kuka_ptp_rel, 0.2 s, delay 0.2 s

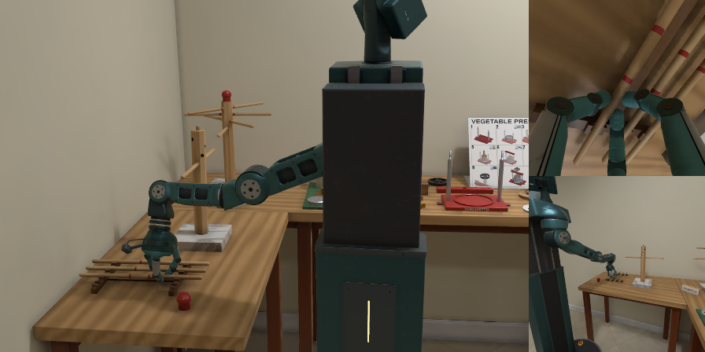R joints -87 59 31 23 -88 79, 111 596 30, 30 13 -95, 95 8 31, 16, tips 0 -18 153, 14 8 152, -14 8 153. Torso joints 618. Base. Camera -1475 -69 778, 94 21 -27, 21 -98 -3

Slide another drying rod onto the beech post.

PTP_REL {A1 0.02, A2 -0.37, A3 2.62, A4 0.00, A5 -2.09, A6 0.85}
GRIP(0.0)
SET_thumb({thumb_x 0.0, thumb_y 5.1, thumb_z -4.5})
SET_index({index_x -0.2, index_y -1.6, index_z -1.3})
SET_middle({middle_x 1.8, middle_y -1.8, middle_z -1.5})
